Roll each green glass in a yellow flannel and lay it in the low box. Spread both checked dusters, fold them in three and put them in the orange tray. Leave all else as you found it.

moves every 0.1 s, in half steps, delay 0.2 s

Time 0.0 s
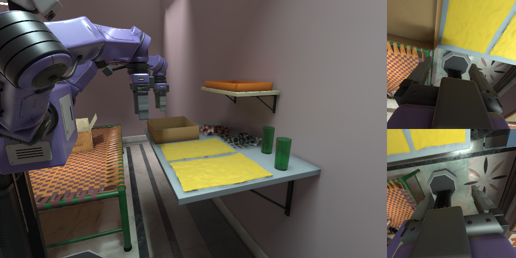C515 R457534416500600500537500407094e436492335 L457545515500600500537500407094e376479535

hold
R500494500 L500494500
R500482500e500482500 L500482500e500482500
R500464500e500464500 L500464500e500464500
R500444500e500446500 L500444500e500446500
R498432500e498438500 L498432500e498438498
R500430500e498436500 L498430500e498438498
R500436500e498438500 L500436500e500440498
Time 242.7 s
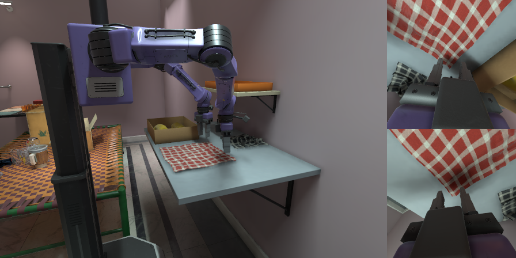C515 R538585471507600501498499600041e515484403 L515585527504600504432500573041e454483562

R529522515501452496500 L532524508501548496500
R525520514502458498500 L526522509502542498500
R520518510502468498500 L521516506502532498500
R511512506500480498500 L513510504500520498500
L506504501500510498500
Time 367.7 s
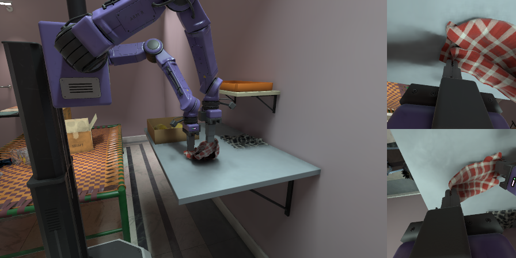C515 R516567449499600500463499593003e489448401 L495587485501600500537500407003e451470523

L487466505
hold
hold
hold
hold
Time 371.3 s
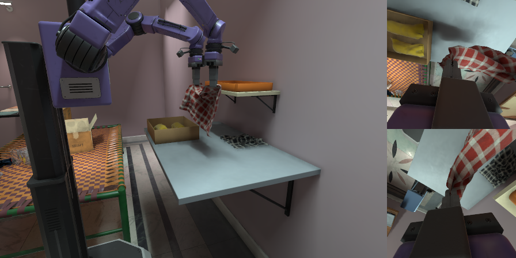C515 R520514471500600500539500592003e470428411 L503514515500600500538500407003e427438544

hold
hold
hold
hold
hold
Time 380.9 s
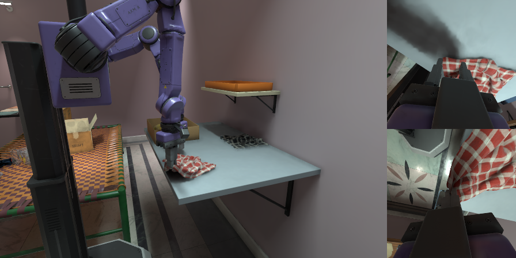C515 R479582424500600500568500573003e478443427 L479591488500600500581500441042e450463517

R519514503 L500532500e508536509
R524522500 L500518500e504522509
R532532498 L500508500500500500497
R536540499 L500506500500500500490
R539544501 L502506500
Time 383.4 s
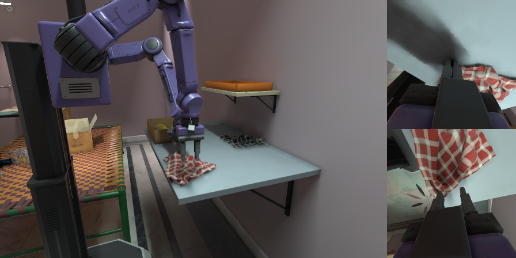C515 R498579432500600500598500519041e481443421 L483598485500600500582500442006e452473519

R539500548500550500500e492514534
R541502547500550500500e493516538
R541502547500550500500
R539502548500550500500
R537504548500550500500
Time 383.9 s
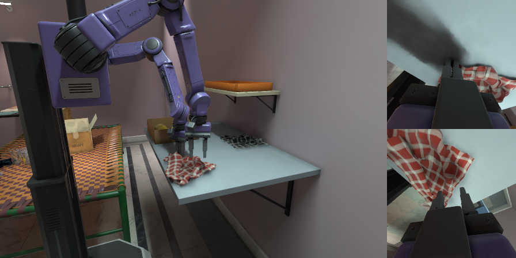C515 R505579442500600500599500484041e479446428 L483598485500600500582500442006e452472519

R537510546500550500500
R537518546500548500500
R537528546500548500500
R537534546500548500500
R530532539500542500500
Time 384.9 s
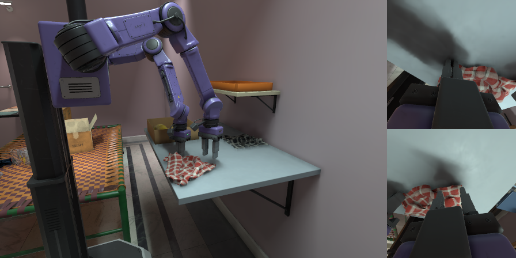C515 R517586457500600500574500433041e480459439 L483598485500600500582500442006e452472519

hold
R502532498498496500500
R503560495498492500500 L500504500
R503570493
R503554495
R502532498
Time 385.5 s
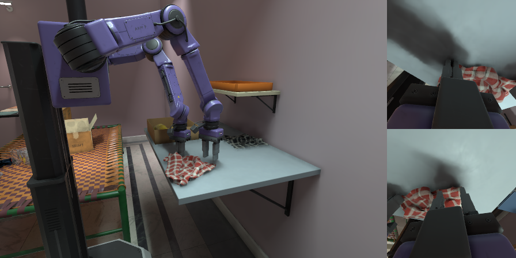C515 R517592457500600500576500435041e482465439 L483598485500600500582500442006e452472519

R502518500502500498500
R500510500 L500504500
R500504500500500500490
R498504502500500500490
R497504505500500500493
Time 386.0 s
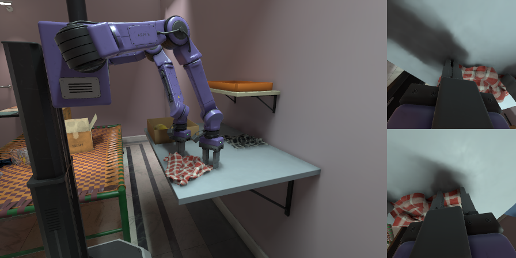C515 R518598456500600500576500435041e483468439 L483597485500600500582500442006e452472519

R493504505
R491504508500500500493
R491504508
R491504508500500500493
R491504508
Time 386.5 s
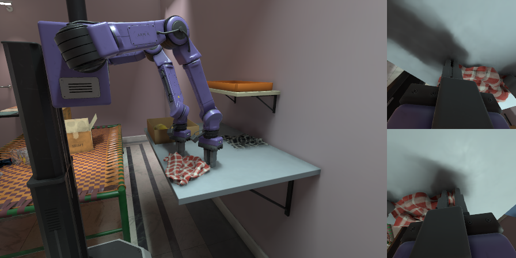C515 R517598457501600500576500435019e482468440 L483597485500600500582500442006e452472519

R491504508500500500496
R491504508
R491504508500500502495
hold
R493504505
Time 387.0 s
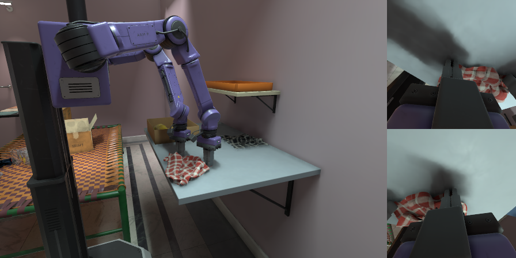C515 R515598459501600500576499436006e481468441 L483598485500600500582500442006e452472519

R496504503500500500500
R496502503 L500502500
R498498502 L500498500
R498492502 L502492500
R500482502 L504482501500500500495
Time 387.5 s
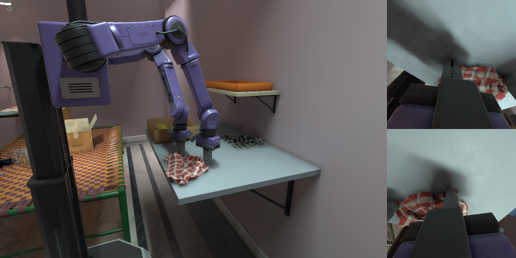C515 R514597459501600500576499436000e481467442 L483597485500600500582500442006e452472519

R502470502e501472486 L509468502
R504458501e499466486 L513456506
R506450501 L518450507
R507452503 L518452507
R504458501 L518460509
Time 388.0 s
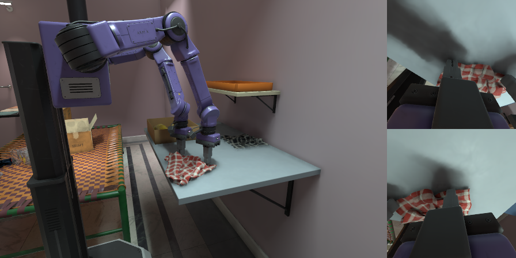C515 R515594460501600500576500436000e481464441 L484593486500600500582500443002e451469520

L513474506
R502486500 L507486503
hold
hold
hold
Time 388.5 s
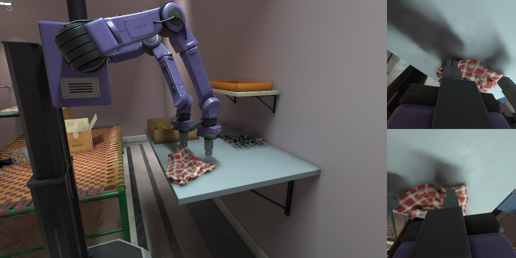C515 R516586460501600500576500436000e479458439 L487586487500600500582500442002e450465523

L500500500
hold
R500500500500500500524
R503506495500498500500
R510514490500496500540
R514526485500496500517
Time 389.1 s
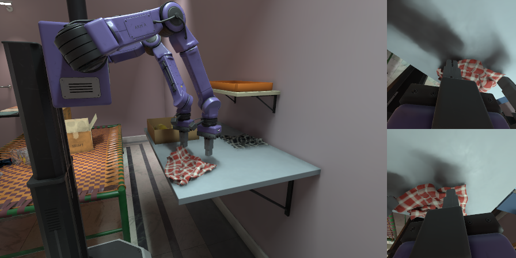C515 R516586460500600500576500436015e479458439 L488586487500600500582500442002e450465522

R514534485
R510540488
R506544491
R503542495
R502536498
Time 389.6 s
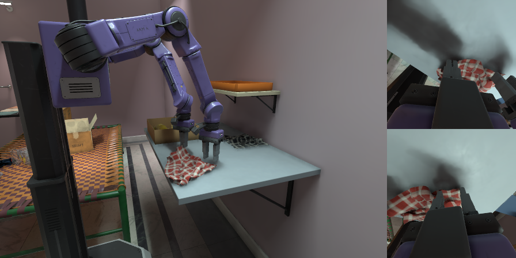C515 R518592457500600500578500437041e483464438 L488586487500600500582500442002e450465522

R500526500
R500518500
hold
hold
hold
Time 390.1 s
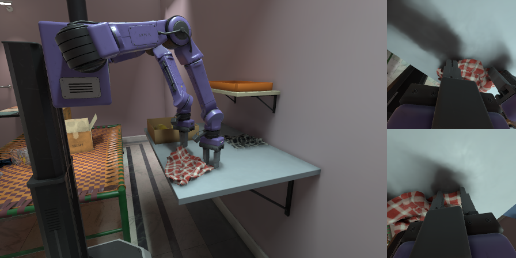C515 R518598457500600500578500437041e484468438 L488586487500600500582500442002e450465522

hold
R496506503500500500492
R494506503500500500490
R493506505500500500494
R493506505500500500490
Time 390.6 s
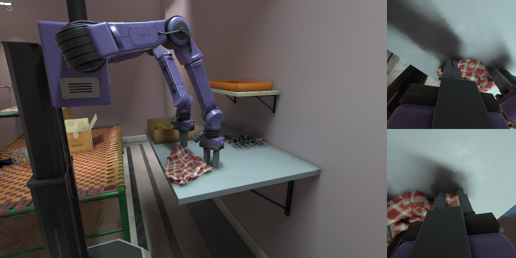C515 R518598457500600500578500437032e484468438 L487586487500600500582500442002e450465522

R491506506
R491506506500500500495
R491506506
R491506506500500500494
R491506506
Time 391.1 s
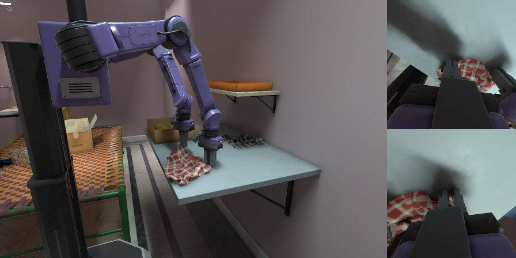C515 R517598458501600500578500437016e483468439 L487586487500600500582500442002e450465522

R491506506500500500496
R491506508
R491506508500500500503
R491506506500500502495
hold
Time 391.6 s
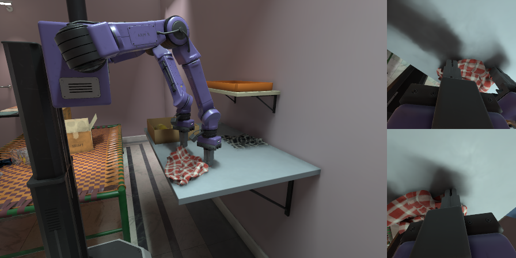C515 R516598459501600500578499437005e482468440 L487586487500600500582500442002e450465522

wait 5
R496504501
R498500500
R498496500
R500486502
R500474502
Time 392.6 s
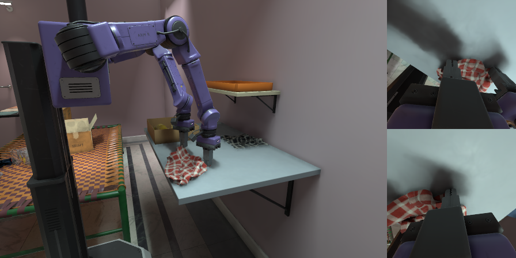C515 R515597460500600500578500437003e482467440 L487586487500600500582500442002e450465522

R503462504
R504454501
R504452501
R507454503
R504466501
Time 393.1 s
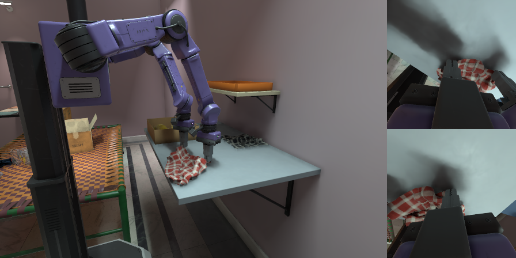C515 R515590460500600500578500437003e481462439 L487586487500600500582500442002e450465523

R502480502
hold
hold
hold
R500484500500502498500 L503484506500502500500
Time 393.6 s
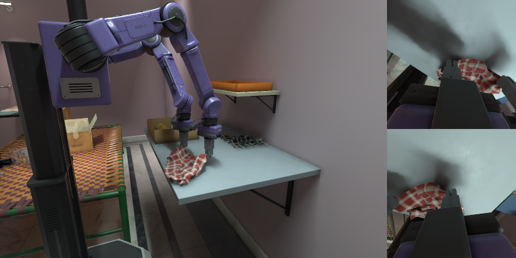C515 R516586460500600500578500437003e480458439 L487586487500600500582500442002e450465523

R500466500500506498500 L504466511500506500500e490480522
R498438500500510500500 L506440521500512500500e482466536
R496420503500514500500e476440482 L505420526500516500500e474454546
R494406501500516500500e471430477 L503408530500518500500e468446549
R494402501500518500500 L501402528500520500500e464444547
R491402498502520500500 L497402529502522500500e459440542
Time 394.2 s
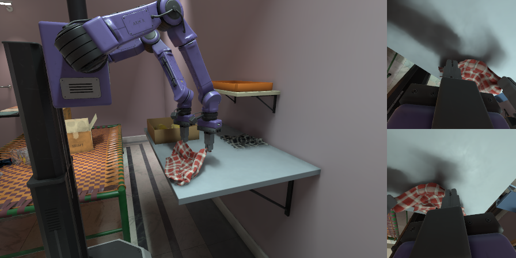C515 R516576461501600500574500433003e476449437 L488576490500600500578500437002e446458529

R487402498504522497500 L493402528504524497500e454438537
R481402495503522495500 L489402528505526495500e449438534
R474400493503522493500 L487400527507528493500e447440534
R468400492505522493500e433428466 L486400525507528493500e445444535
R466402490505524493500e431430458 L486400523507528493500e443448533
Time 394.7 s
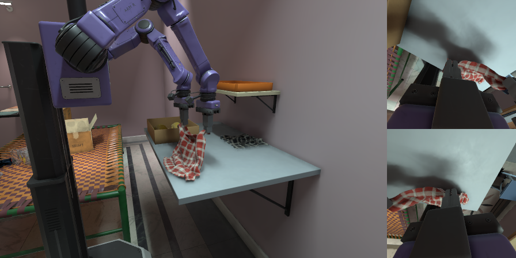C515 R514556460503600502564500423003e465434432 L488556496503600501567499426002e436445537

R463404488505522493500 L486404521507526495500e442454529
R463406487505522493500e424442453 L485406517507524493500e442456527
R463406487505520493500e421446449 L482408512505522493500e440458525
R459408487505520493500e419452448 L477408508505520493500e437460524
R457414486503518493500e434458431 L472412505505520493500e439464520
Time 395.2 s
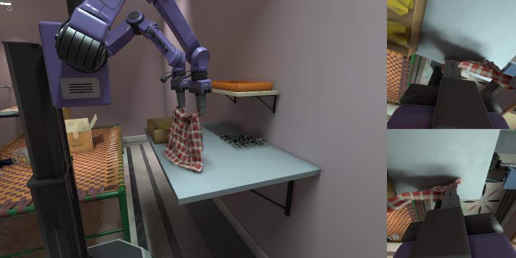C515 R507536458509599505551499414003e450420423 L485536500509599505552500415002e424435543

R454420484503516493500e481466375 L470416502505518493500e439468520
R461430487503514493500e524480343 L471428499505516493500
R471440487503512493500e546498341 L475442497503514495500
R484458491e538508389 L485462495504510497500
R493478495502506498500e524508441
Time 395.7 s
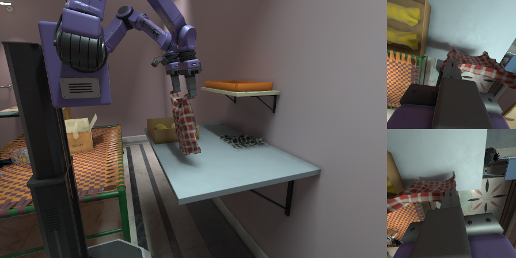C515 R498521456514599506541499409003e444414407 L479520501515599506541499409002e414430547

Re510504478
hold
hold
R500500500
hold
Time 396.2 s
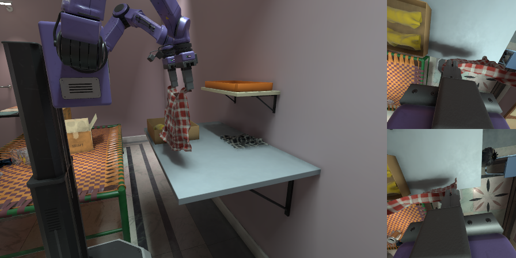C515 R496516455516598506537500407003e449415392 L478516501516598507537500407002e410428547

hold
hold
hold
hold
hold
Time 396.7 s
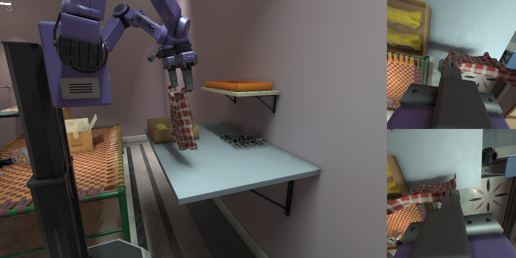C515 R496516455516598506537500407003e449415392 L478516501516598507537500407002e411428547

hold
hold
hold
hold
hold
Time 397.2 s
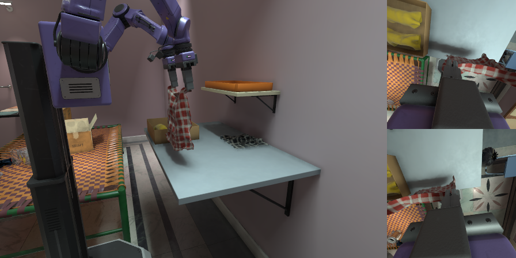C515 R496516455516598506537500407003e449415392 L478516501516598507537500407002e411428547

hold
hold
hold
hold
hold
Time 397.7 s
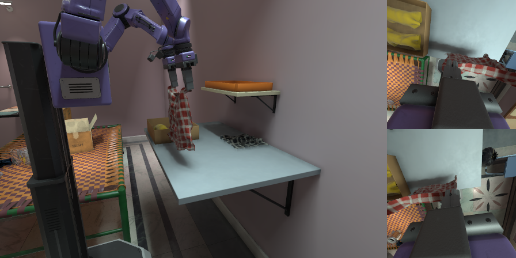C515 R496516455516598506537500407003e449415392 L478516501516598507537500407002e411428547

hold
hold
hold
hold
hold
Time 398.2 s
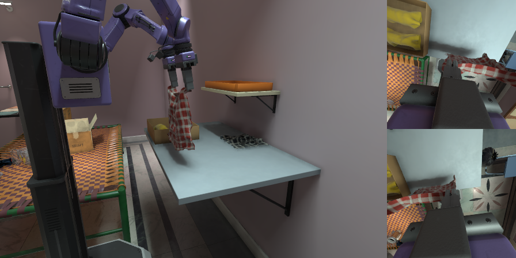C515 R496516455516598506537500407003e449415392 L478516501516598507537500407002e411428547

hold
hold
hold
hold
hold
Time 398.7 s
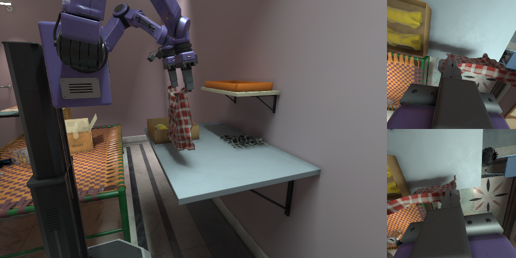C515 R496516455516598506537500407003e449415392 L478516501516598507537500407002e411428547

hold
hold
hold
hold
hold
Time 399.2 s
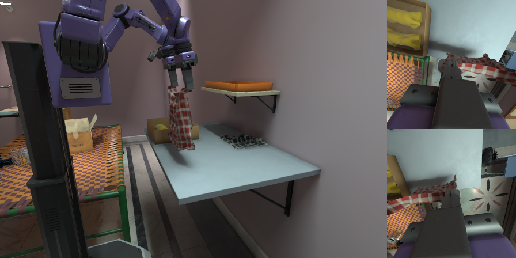C515 R496516455516598506537500407003e449415392 L478516501516598507537500407002e411428547

R485510497498500502500 L484508499498500502500
R468520494497500507500 L467520496497500507500
R448538491494500513500 L446536496494500513500
R437548489493500518500 L436548496493500518500
R440554493491500520500 L439554499491500520500
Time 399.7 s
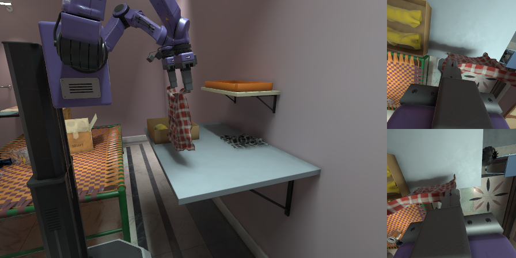C515 R493517454514599506538500407003e449415393 L475518500514599506537500407002e410428548

R451554499491500520500 L449556501491500520500e515524524
R466552502493500520500 L464554505491500520500e520528523
R477552506493500518500 L476552504493500518500e526530520
R497554507 L496554509494500513500
R514556512 L516554511
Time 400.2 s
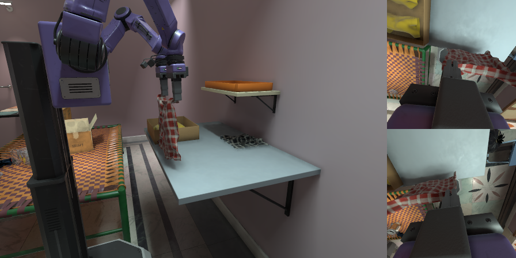C515 R483527453503600500538499407003e453416397 L465527500503600501538500407002e411431551

R535558516502502500500 L535558516500500500500
R551560521503502495500 L550562519503502493500
R561564523506500489500 L561566523506502487500e545532492
R568568526505500485500 L568570526505500485500
R570572528507500482500e540542560 L571572530507500482500
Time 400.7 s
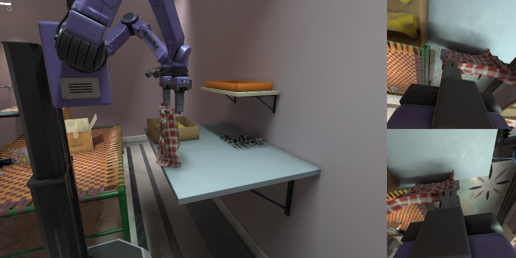C515 R488540456498600499537500407003e464423408 L469540503498600500537500407002e421439552

R573576529507500482500 L573574529505500483500
R575578531507500484500 L575578531507500482500
R577580531507500484500 L576580529505500485500e550550483
R577580531505500485500 L577580531505500485500e550556483
R577580531505500485500 L577580531506500487500e546560485
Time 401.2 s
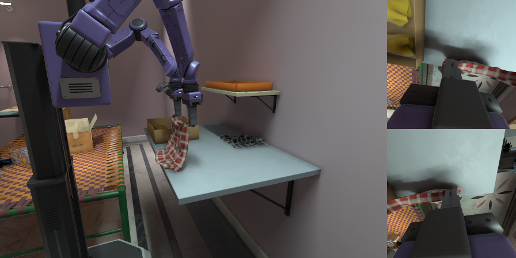C515 R502555462509600503537500407003e472433420 L483555509509600504537500407002e431447548

R575578531 L575578531e545568488
R575576531 L573578529e541576490
R575576529 L573576529
R572574527500500502500 L573574529500500500500
R570570526 L570570528498500500500
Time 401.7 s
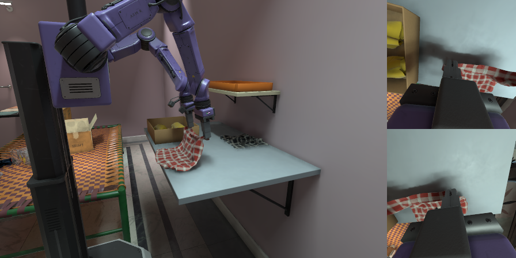C515 R517571468516599506537499407003e481449429 L498571515515599507538500407002e440462546

R566566526499500504500 L566566526498500502500
R564560525499500504500 L564562525497500505500
R560556526498500509500 L559556524495500507500
R555552520496502509500 L555552522496500509500
R548548518496502511500 L548548520496500511500
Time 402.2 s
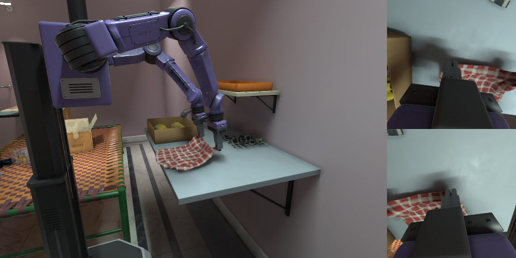C515 R531585474513599505538500407003e489469429 L512586521512599506537500407002e446480543

R541544515494500513500 L541544515494500513500
R535538514494500513500 L533538514494500513500
R526530509496500513500 L524530510494500511500
R518520507498500509500 L516522507496500509500
R509510502
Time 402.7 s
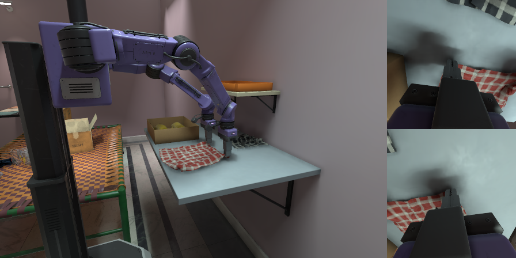C515 R540595477503600501538500407003e490491430 L521595524503600502538500407002e448498534

R502504502498500502500
hold
R500500500
hold
hold
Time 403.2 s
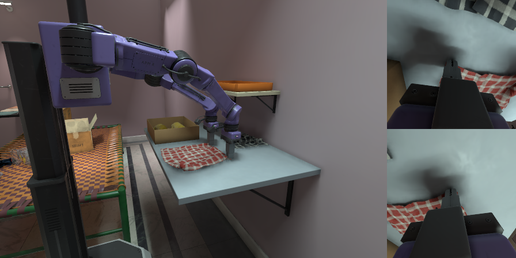C515 R542597478500600500538500407003e489496431 L523597525500600500538500407002e448503530

R502504498
R500506498
R500508498
R500506500500500500510
R501504496500500500509
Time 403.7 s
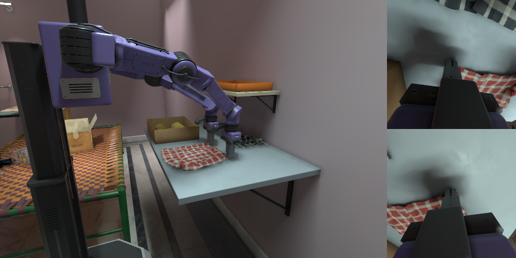C515 R542598478500600500537500407003e489497431 L523597525501600500538500407002e448503530

R503504493500500500508
R504504489
R504504487500500500512
R504504487
R504504487500500500508
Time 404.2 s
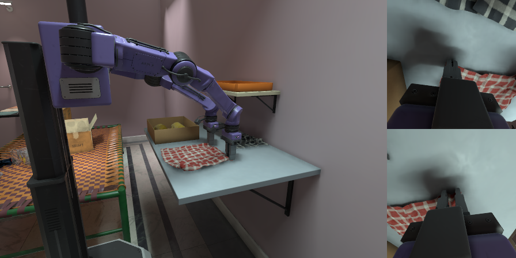C515 R542598477500600500537500407028e489497431 L523597525501600500538500407002e448503530

R506504487
R505504485500500500507
R505504485
R504504487
R507504493 L504500501502502498500
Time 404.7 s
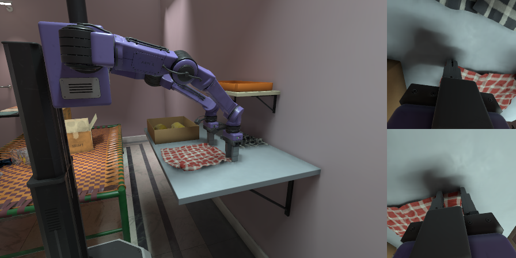C515 R543598474500600500537500407042e490496430 L523597525501600500538500407002e448503530

R508504499 L507500503
R513504502 L511500504503500493500
R515504505 L511500504502500491500
R518504507 L513498506504500489500
R516504507 L513498506504500489500
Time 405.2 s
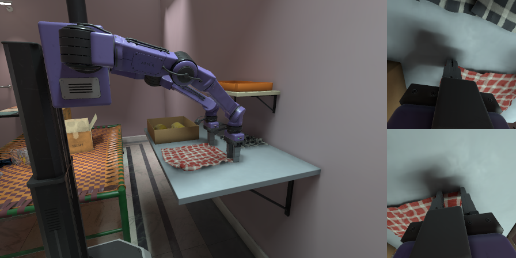C515 R545598474500600500537500407043e489498429 L524597525503600501537500407002e448502530

R515504505 L511498504504500491500
R513504504 L511498504503500493500
R509504502
L504500501502500498500
hold
